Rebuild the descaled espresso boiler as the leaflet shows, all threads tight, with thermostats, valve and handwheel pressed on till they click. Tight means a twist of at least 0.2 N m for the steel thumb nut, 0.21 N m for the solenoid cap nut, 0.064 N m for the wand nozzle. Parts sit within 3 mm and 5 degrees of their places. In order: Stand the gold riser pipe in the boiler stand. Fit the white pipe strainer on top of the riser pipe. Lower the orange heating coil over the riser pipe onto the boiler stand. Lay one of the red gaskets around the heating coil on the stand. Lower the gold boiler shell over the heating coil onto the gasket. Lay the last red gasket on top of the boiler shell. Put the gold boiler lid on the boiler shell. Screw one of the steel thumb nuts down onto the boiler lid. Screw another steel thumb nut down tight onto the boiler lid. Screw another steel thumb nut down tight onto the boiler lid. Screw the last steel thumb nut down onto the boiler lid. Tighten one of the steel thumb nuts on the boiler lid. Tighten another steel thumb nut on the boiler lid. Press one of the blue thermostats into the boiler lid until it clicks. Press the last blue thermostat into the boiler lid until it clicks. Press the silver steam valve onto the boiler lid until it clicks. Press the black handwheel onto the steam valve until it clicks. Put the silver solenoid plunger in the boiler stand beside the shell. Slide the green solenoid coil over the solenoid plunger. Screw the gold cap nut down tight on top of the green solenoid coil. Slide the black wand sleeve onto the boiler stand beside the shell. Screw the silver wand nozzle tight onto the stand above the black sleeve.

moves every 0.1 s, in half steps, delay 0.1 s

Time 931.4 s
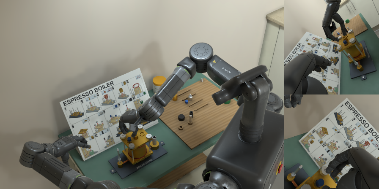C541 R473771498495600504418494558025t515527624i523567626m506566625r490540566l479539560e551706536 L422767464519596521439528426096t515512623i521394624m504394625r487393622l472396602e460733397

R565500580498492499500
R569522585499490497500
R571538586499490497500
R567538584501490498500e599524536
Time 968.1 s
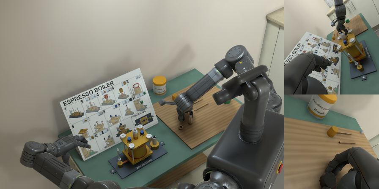C541 R534812558500600500515500599028t515526624i524567626m506568625r490540563l479539557e594722552 L423767464518596521439528426096t515512623i521394624m504394625r487393622l472396602e460733397

R501470498l501501498
R501468498r500500497l501501498
R501474498l500500498
Rr500501497l500500498
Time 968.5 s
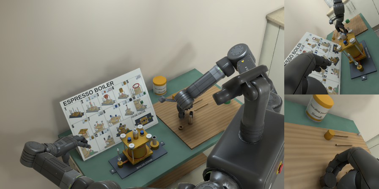C541 R534807558500600500515500599027t515525624i524567626m506568625r490540560l479540554e596720552 L423767464518596522439528426096t515512623i521394624m504394625r487393622l472396602e460733397

hold
Rr500501498l500501498
hold
R499496497
R491488488i499490498r500501499l500501499e487492499
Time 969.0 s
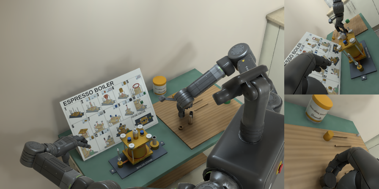C541 R534806558500600500515500599027t515525624i524567626m506568625r490541557l478541552e597720552 L423767464518596521439528426096t515512623i521394624m504394625r487393622l472396602e460733397

R477478475e473490499
R460464457500498500500e458486497
R446452442r499501499e441482494
R436442431500498500500
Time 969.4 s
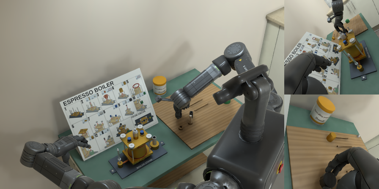C541 R528801552500600500514500599027t515525624i524567626m506568625r490542556l478542551e592718552 L423767464518596521439528426096t515512623i521394624m504394625r487393622l472396602e460733397

R435442428500498500500
R433442427
R433442427500498500500e420478475
R431440426e418474470
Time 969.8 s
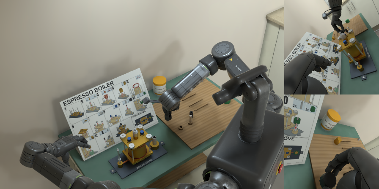C541 R514790538500600500513500599027t515525624i524567626m506568625r490543556l478542551e578715549 L423767464518596522439528426096t515512623i521394624m504394625r487393622l472396602e460733397

R433440427499498502500e421474464
R435442428e427478463
R434442430500498500500e422460451
R433442427e423448445
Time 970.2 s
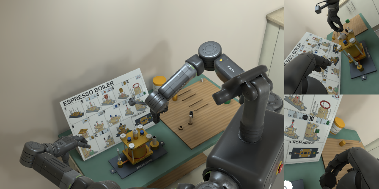C541 R500778523499600500512500599027t515525624i524567626m506568625r490543556l478542551e562709543 L423768464519596522439528426096t515512623i521394624m504394625r487393622l472396602e460733397

R434440430500498500500e429436434 Le499498502
R437444429e436448434
R436438431499498502500e441440425
R447460440e453462437
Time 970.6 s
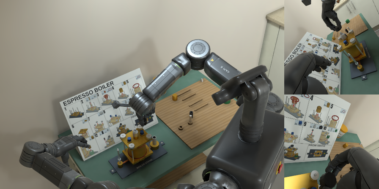C541 R486766509500600500511500599027t515525624i524567626m506568625r490543556l478542551e546698530 L422767464518596522439529426096t515512623i521394624m504394625r487393622l472396602e459733396

R458474456499498502500
R477494475
R495510493
R503516502
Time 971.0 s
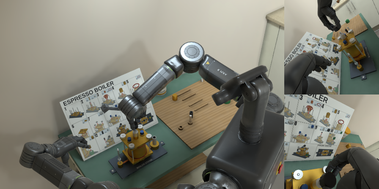C541 R478762500500600499510501599027t515525624i524567626m506568625r490543556l478542551e538693519 L422767464519596522439529426096t515512623i521394624m504394625r487393622l472396602e460733396

R503514502
R503508499
hold
hold
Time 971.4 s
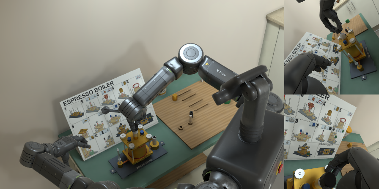C541 R478765501499600499510501599027t515525624i524567626m506568625r490543556l478542551e538695519 L422767464519596522439528426096t515512623i521394624m504394625r487393622l472396602e460733396

hold
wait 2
R505498503
R506498506
hold
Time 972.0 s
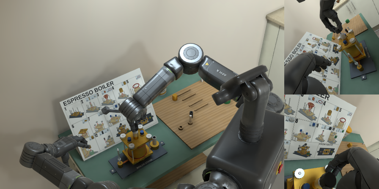C541 R478765501499600499510501599027t515525624i524567626m506568625r490543556l478542551e538695519 L422767464519596522439529426096t515512623i521394624m504394625r487393622l472396602e460733396

hold
hold
R504498500501500503500
R504500500502500504500
R503504502
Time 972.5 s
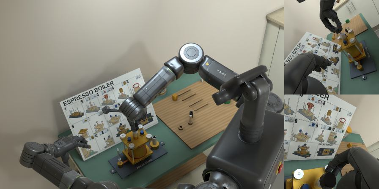C541 R479765501499600499510501599027t515525624i524567626m506568625r490543556l478542551e538695520 L422767464519596522439529426096t515512623i521394624m504394625r487393622l472396602e460733396

R503508502
R504510500
R503510499
R503510499
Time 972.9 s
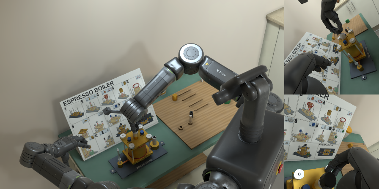C541 R479767501498600500510500599027t515525624i524567626m506568625r490543556l478542551e538696520 L422767464519596522439528426096t515512623i521394624m504394625r487393622l472396602e460733396

R502508501
hold
hold
R504498500
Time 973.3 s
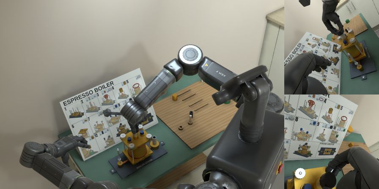C541 R479769501498600500510500599027t515525624i524567626m506568625r490543556l478542551e538697520 L422767464519596522439529426096t515512623i521394624m504394625r487393622l472396602e460733396

hold
hold
Rt504526492i498484495m499489497r500500501l501499501
Rt506540483i496477491m499482493
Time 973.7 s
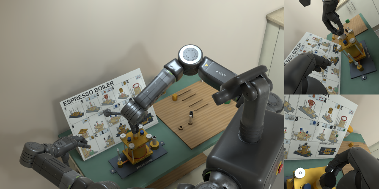C541 R479769501498600500510500599027t515525624i524567626m506568625r490543556l478542551e538697520 L422767464519596522439529426096t515512623i521394624m504394625r487393622l472396602e460733396

Rt507544479i496475490m499480491
R502500501t507545478i496474489m499480491
R504506500r500501499l500500499
R504514500
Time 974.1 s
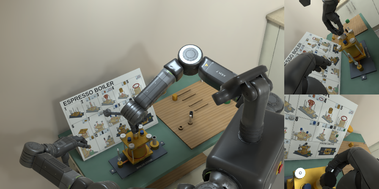C541 R479769501498600500510500599025t515527624i525566626m505566625r490542557l479541552e538697520 L422767464519596522439529426096t515512623i521394624m504394625r487393622l472396602e460733396

R505516499
R507520499
R506520501
R506520501498500499500
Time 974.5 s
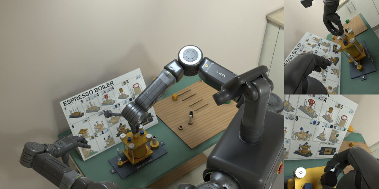C541 R479770501497600501510499599022t515528624i527564625m504566624r490543556l478541551e538698520 L423767463519596522439529426096t515512623i521394624m504394625r487393622l472396602e460733397

R506518501t505542479i493477491m501481491l500501500
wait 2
R506510501
R504502500
R503496502e499494497
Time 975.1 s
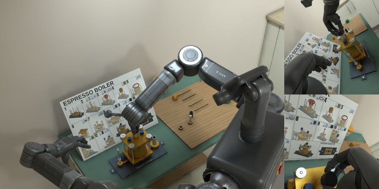C541 R479770501496600501510500599022t515528624i527565625m503565624r490543556l478542551e538698521 L423767463519596522439529426096t515512623i521394624m504394625r487393622l472396602e460733397

R503492502e499490495
R503492502
hold
hold
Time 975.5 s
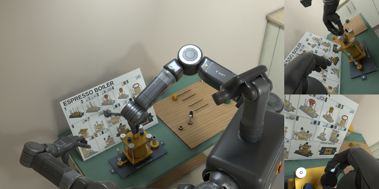C541 R479770501497600500510500599023t515528624i526565625m503566625r490543556l478542551e538697520 L422768464519596521439528426096t515512623i521394624m504394625r487393622l472396602e460733397

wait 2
Rt503523492i496488496m501490496
Rt500499500i500499500m500499500
Ri500501500m500501500
Rt500499500i500501500m500501500
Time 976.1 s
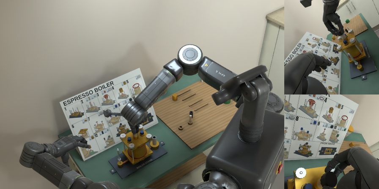C541 R479769501497600500510500599025t515526624i526566626m503566625r490543556l478542551e538697520 L422767464519596522439529426096t515512623i521394624m504394625r487393622l472396602e460733396

Rt500500499i500502499m500502499
Rt500499499i500502499m500502499
Rt500494500i499507500m501508500r500498503l501498503
R503498499i498506500m502507500r500497504l500499503
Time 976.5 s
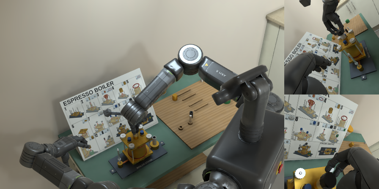C541 R479769501497600500510500599030t515524624i527568625m503569625r490543556l478542551e538696520 L422767464519596522439529426096t515512623i521394624m504394625r487393622l472396602e460733396

Rt500497500i498504500m502504500r500498507l500499503
Rm502499500l501497503
R503492499t501501500i499500500r500499503l501498504
R504478500r500500502
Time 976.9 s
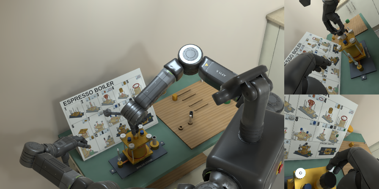C541 R479769501497600500510500599040t515519624i524574625m505575625r490540562l478540555e538696520 L422767464519596522439528426096t515512623i521394624m504394625r487393622l472396602e460733396

R503470502r500500502
R503468502r500500502l501500502
R503476499t500501500
R503486499r500500501
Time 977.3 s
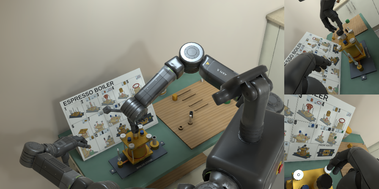C541 R479764501497600500510500599039t515520624i524574625m506573625r490540565l479539558e539694520 L422767464519596522439529426096t515512623i521394624m504394625r487393622l472396602e460733396

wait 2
Rl500500501
hold
Rt499496501i499504501m500496498
Rt499487502i497515502m499483488
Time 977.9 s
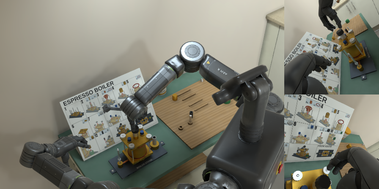C541 R479763501497600500510500599039t515520624i524574625m506573625r490540566l479539560e539693520 L422767464519596522439529426096t515512623i521394624m504394625r487393622l472396602e460733396

Rt500476501i496525501m499471468
Rt501473498i493525497m500477459
Rt501481497i494516496m501489465
Rm501497485
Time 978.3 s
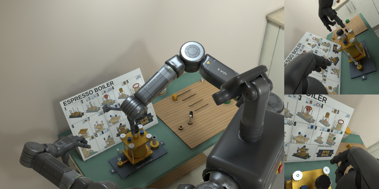C541 R479763501497600500510500599060t515498626i519599626m505545594r490540566l479539560e539693520 L422767464519596522439528426096t515512623i521394624m504394625r487393622l472396602e460733396

Rm501499494
Rm500500497
R505500503t500502501i500497501
R516506512t500507501i500492500
